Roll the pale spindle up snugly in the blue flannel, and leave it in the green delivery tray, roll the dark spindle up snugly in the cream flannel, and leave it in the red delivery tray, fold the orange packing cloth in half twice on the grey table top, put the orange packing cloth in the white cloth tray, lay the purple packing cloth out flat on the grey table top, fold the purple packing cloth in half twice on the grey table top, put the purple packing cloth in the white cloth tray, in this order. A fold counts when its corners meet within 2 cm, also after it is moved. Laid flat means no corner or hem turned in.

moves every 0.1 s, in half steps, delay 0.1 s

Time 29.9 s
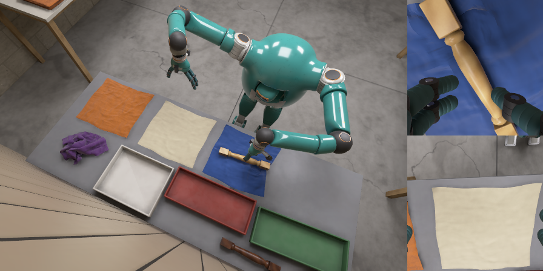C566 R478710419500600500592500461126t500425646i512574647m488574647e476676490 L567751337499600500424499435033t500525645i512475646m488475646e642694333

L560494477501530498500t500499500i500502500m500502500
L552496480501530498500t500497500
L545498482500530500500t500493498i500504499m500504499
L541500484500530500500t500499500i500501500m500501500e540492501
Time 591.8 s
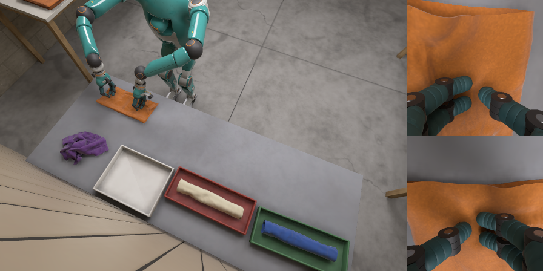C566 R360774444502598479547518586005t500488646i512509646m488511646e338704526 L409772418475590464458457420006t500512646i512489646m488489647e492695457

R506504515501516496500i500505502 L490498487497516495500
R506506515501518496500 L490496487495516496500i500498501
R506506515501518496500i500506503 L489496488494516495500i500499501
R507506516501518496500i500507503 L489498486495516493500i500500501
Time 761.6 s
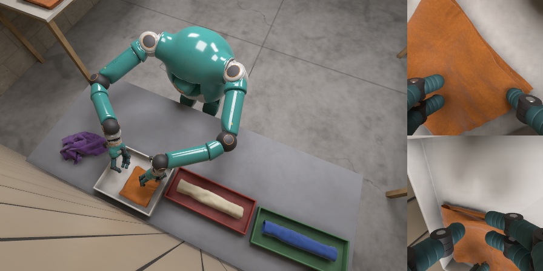C566 R403759322501584446537550578020t500481645i512518647m488518647e374718421 L441767307465593487587537531064t500541645i512461647m488460646e531715341

L500486500
L500480500501502498500
L499478502502504494500t500498500
L499478502504506488500
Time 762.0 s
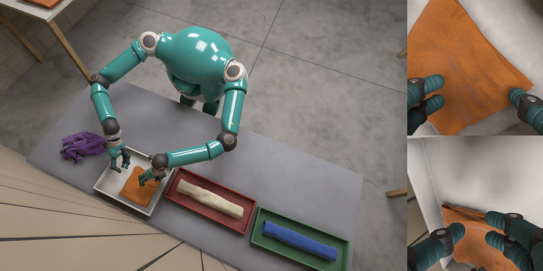C566 R403758322501584446537550578020t500481645i512518647m488518647e374718421 L441764307465593487588537531066t500544646i512461647m488460646e531714341

L499480502505508484500
L500482503505508484500
L500484503503508487500
L502486501503506490500
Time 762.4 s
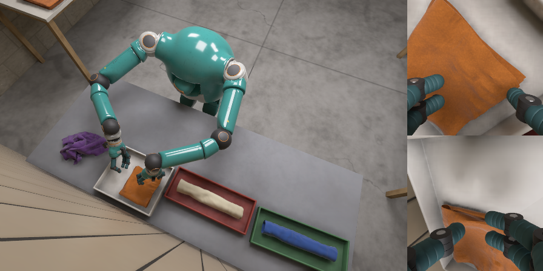C566 R403758322501584446537550578020t500481645i512518647m488518647e374718421 L441759308476597493593525527064t500542646i512461647m488460646e524709341

L502492501503504493500
L499496502
hold
hold
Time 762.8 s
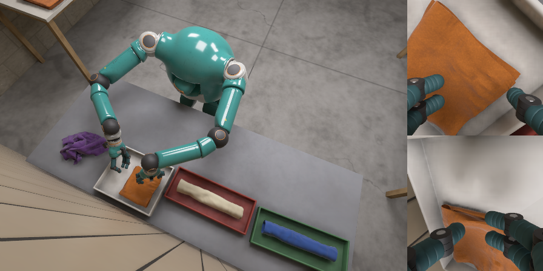C566 R403758322501584446537550578020t500481645i512518647m488518647e374718421 L441758308479598495595521525064t500542646i512461647m488460646e521707342

hold
R499498502 L501498498499496502500t500498499i500502500m500502500
R496496502 L503496500499492502500t500494499i500504500m500504500
R494492501t500503499i500497499m500497499 L506492499499490504500t500499500i500501500m500501500
R493490502502500501500t500501500i500499500m500499500 L507490498499486507500t500496500i500504500m500504500
R492486504t500502499i500498499m500498499 L507490498498482509500t500497500
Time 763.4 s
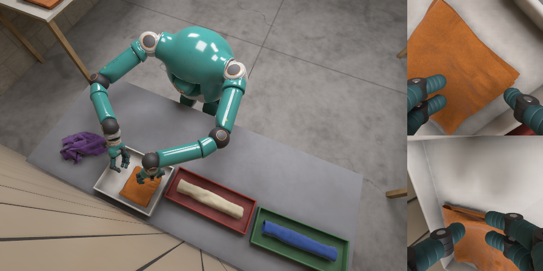C566 R403758322501584446537550578019t500481645i512518646m488517646e373718422 L442757308478597493593523529058t500538645i512463647m488463646e523707342

R492486504500502503500t500501501i500499501m500499501 L507488498498480509500i500502500m500502500
R490486502t500502500i500498500m500498500 L507486498498480509500t500494499i500505499m500505499
R490486502t500501501m500499501 L508486496498478509500t500495500i500505500m500505500
R490484502502500501500t500502499i500498499m500498499 L507486498498478509500t500496500i500505500
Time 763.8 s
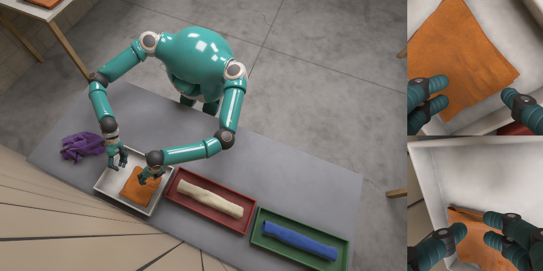C566 R401755323499584446537550578015t500483645i512516647m488516647e373716422 L443754307473596489586529541052t500535645i512466647m488466646e528707340

R492484504t500499500i500500501m500499500 L507486498498480509500t500496500i500505500m500504500
R489486504t500501500i500500501 L507486498498480509500t500496500i500505500m500504500
R489486504502502501500t500499500i500501500m500501500 L508488496498478509500t500496500i500505500m500504500
R490486502t500503499i500497499m500498499 L508488496497478510500t500496500i500505500m500504500e524494496
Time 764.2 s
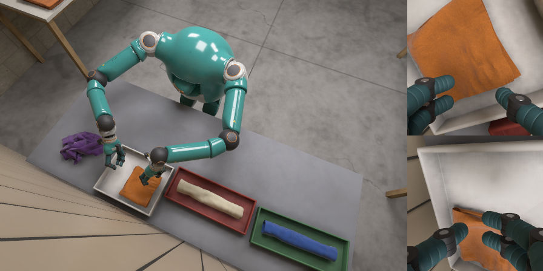C566 R399752324499584446537550578013t500484645i512515647m488514646e372714423 L444751307469594483578535552042t500530645i512471647m488470646e533708340

R492486504t500501500i500498499m500499500 L508486499497480510500t500496500i500505500m500504500
R492486504500500503500t500502499i500497499m500498499 L508486499498480509500t500496500i500505500m500504500
R490484502t500501501i500499501m500499501 L507486498498478509500t500496500i500505500m500504500
R489486504t500501500i500499500m500499500 L507488498498478509500t500496500i500505500m500504500
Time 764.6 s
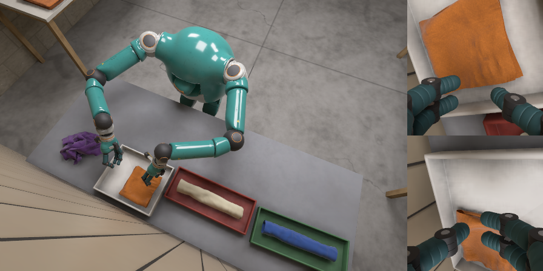C566 R397748324497585447537550578010t500486645i512513646m488513646e371712423 L446748306466591476564542564030t500524645i512478646m488476646e537707339

R489486504502502501500t500501501i500499501m500499501 L507486498498480509500t500496500i500505500m500508500
R490484502t500501500i500498500m500498500 L508486496498480509500t500496500i500505500m500504500
R490486502t500505498i500496498m500496498 L508486496498480509500t500496500i500505500m500504500
R492488504500500503500t500501500i500499500m500499500 L507488498498482509500t500496500i500505500m500504500
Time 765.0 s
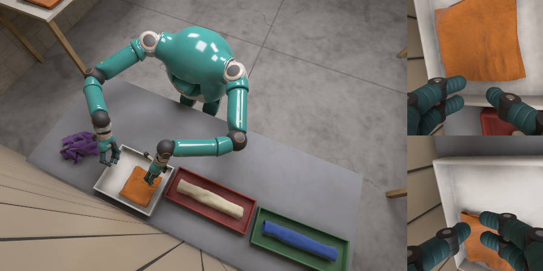C566 R394745325496585448537550578008t500487645i512512647m488512647e371710423 L448745305464588469550546573019t500519645i512483647m488482646e541707339

R493488502t500503499i500497499m500497499 L504490498499484507500t500496500i500504500
R494492501t500499501i500501501m500501501 L504492498499488504500t500496500m500504500
R494494501t500499501 L503496500499490504500t500499500i500501500m500501500
Rt500498501 Lt500498499i500503499m500502499
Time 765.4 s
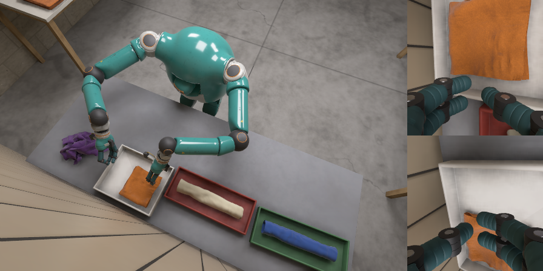C566 R393743326495585448536550578003t500489644i512510646m488510646e370709424 L449742305463586464539549578010t500514645i512488647m488486646e542707339

L500500500t500498500i500501500m500503500
Li500502500m500501500
Lt500496499i500503499m500503499
Lt500501500i500499500m500499500
Lt500499500i500501500m500502500 B500498500
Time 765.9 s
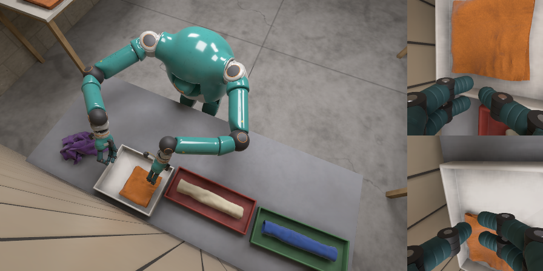C566 R392742326495585448537550578006t500488645i512511646m488511646e370709424 L449742305463585463536550579005t500512645i512491646m488488646e543707339

Lt500501501i500498501m500500501 B499495500
Lt500499500i500501500 B498492500
Lt500501501i500499501 B498488500
Li500499500 B497485500
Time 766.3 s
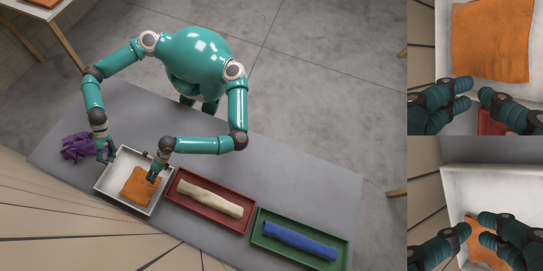C566 R391742327495585448536550578006t500488645i512511646m488511646e368709425 L448742306463585463536550579005t500512645i512490646m488489646e541707340

B496482500
R499500502 B496479500
B496475500
B495473500
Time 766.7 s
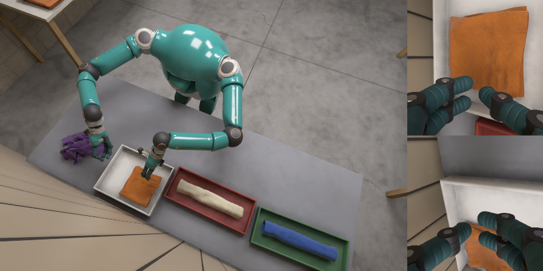C566 R385742331495585448536550578006t500488645i512511646m488511646e362709429 L442742310463585463536550579006t500512646i512490646m488489646e535707344

B494471500
B494468500
B494467500
B493465500
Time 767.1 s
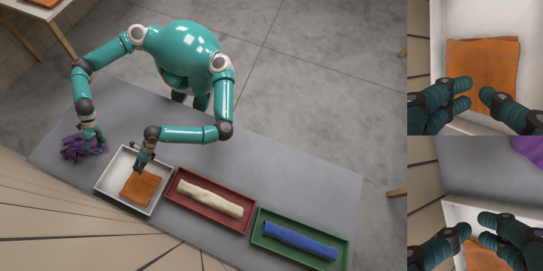C566 R376742338495585448536550578006t500488645i512511646m488511646e352709437 L433742317463585463536550579006t500512646i512489646m488489646e525707352

B493463500
B493462500
B492461500
B492461500
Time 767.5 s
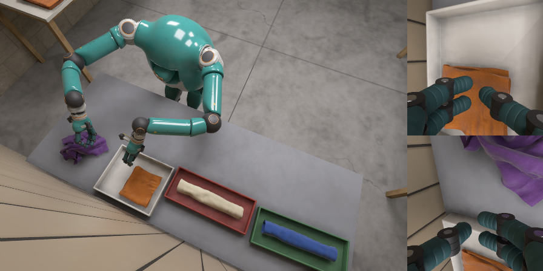C566 R361742348495585448536550578006t500488645i512511646m488511646e339709446 L418742327463585463536550578006t500512646i512489646m488489646e512707361

B492460500
B493461500
B493461500
L501500498 B493462500
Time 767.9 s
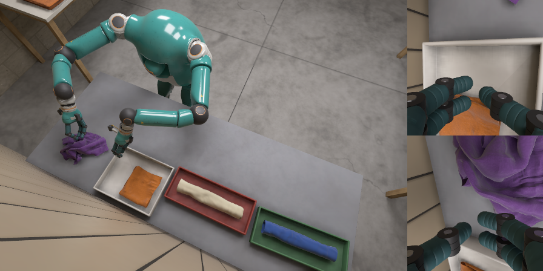C566 R347742359495585448537550578006t500488645i512511646m488511646e325709457 L404742338463585463536550578006t500512646i512489646m488489646e498707371

B493462500
B493464500
B493465500
B493467500
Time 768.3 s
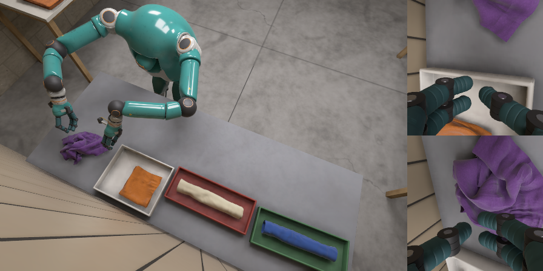C566 R334742368495585448537550578006t500488645i512511646m488511646e311709466 L390742347463585463536550578006t500512646i512489646m488489646e484707381

B494469500
B495472500
B495474500
B495477500
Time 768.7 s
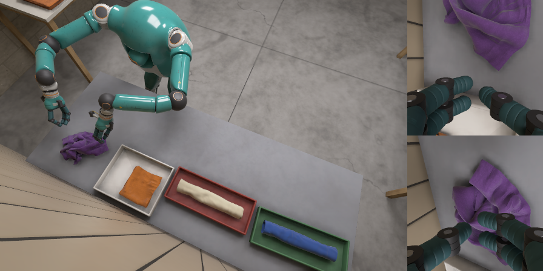C566 R324742375495585448537550578006t500488645i512511646m488511646e300709474 L381742354463585463536550578006t500512646i512489646m488489646e473707389

B496480500
B497482500
B498486500
B498489500
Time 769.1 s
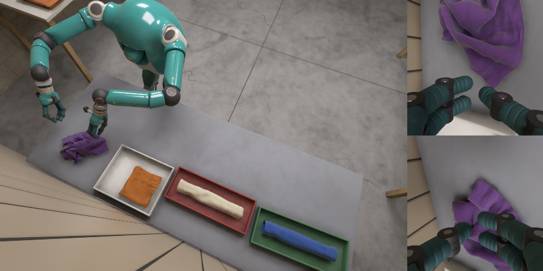C566 R315742382495585448537550578006t500488645i512511646m488511646e293709480 L372742361463585463536550578006t500512646i512489646m488489646e466707395

B498493500
B499496500
hold
hold
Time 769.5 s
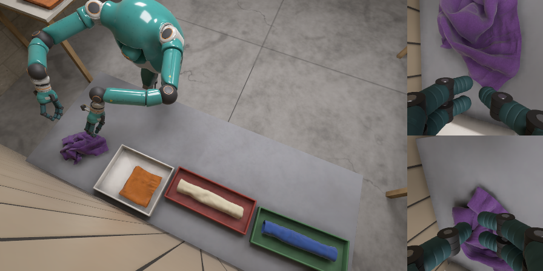C566 R312742384495585448537550578006t500488645i512511646m488511646e290709482 L369742363463585463536550578006t500512646i512489646m488489646e463707397

hold
hold
hold
L498506499
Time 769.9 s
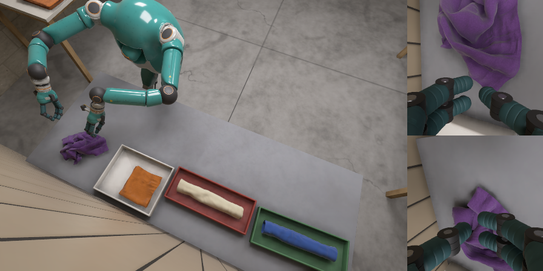C566 R312742384495585448537550578006t500488645i512511646m488511646e290709482 L369742363463585463536550578006t500512646i512489646m488489646e463707397

L498512496
L498520493
L496524492
L495530491
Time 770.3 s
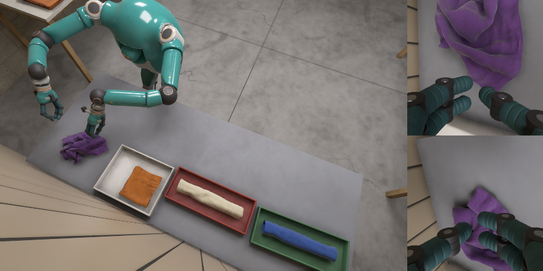C566 R312742384495585448537550578006t500488645i512511646m488511646e290709482 L369745362463585463536550579006t500512646i512489646m488489646e462708397

L493536489
L493538489
L496536489
L496534489
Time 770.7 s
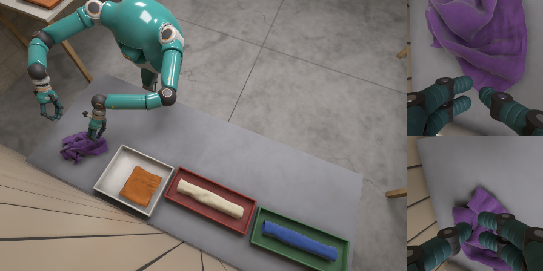C566 R312742384495585448537550578006t500488645i512511646m488511646e290709482 L367753359463585463537550579006t500512646i512489646m488489646e461712397

L495536491
L493536489
L494536488
L496538489
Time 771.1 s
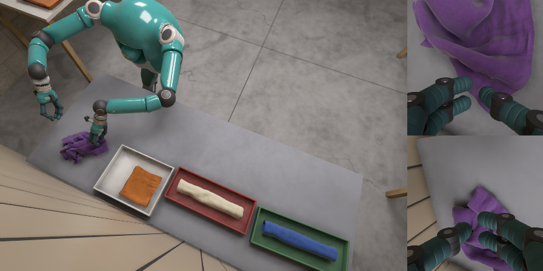C566 R312742384495585448537550578006t500488645i512511646m488511646e290709482 L366760357463585463536550579006t500512646i512489646m488489646e460716398

L493536492
L495532493500502500500
L496528492
L497522495
